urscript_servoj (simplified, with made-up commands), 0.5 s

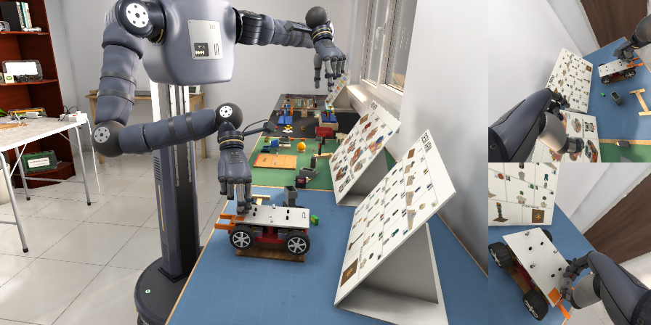R joints 15 26 -40 111 -7 -95 74, 476 -189 854, 0 0 -100, 82 -57 0, 16, tips 17 32 123, 24 62 125, 5 64 125, -10 43 56, -22 42 51. L joints 72 71 -66 136 69 -69 36, 430 200 1103, 1 0 -100, -87 50 0, 46, tips 15 -5 124, 15 -88 125, 6 -44 74, -10 -40 66, -22 -39 60. Torso joints 780. Base. Camera 996 -687 1216, -68 66 -33, 70 72 0
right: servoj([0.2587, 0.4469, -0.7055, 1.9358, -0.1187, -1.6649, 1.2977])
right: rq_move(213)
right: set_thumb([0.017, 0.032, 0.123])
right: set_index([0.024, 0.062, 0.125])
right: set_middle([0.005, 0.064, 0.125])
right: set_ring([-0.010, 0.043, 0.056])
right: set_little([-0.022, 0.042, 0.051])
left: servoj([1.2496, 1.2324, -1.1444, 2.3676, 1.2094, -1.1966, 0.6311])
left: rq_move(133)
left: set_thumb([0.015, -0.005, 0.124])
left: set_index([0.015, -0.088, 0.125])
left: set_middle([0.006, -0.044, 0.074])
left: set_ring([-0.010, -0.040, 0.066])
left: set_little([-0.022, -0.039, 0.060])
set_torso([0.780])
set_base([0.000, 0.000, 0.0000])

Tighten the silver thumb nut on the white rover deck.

right: servoj([0.2581, 0.4462, -0.7039, 1.9351, -0.1202, -1.6693, 1.3000])
right: rq_move(206)
right: set_thumb([0.019, 0.030, 0.123])
right: set_index([0.023, 0.064, 0.124])
right: set_middle([0.005, 0.066, 0.125])
right: set_ring([-0.010, 0.044, 0.056])
right: set_little([-0.021, 0.042, 0.051])
left: servoj([1.2501, 1.2313, -1.1444, 2.3684, 1.2087, -1.1980, 0.6327])
left: set_thumb([0.015, -0.004, 0.124])
left: set_middle([0.006, -0.044, 0.073])
set_base([0.000, 0.000, -0.0001])
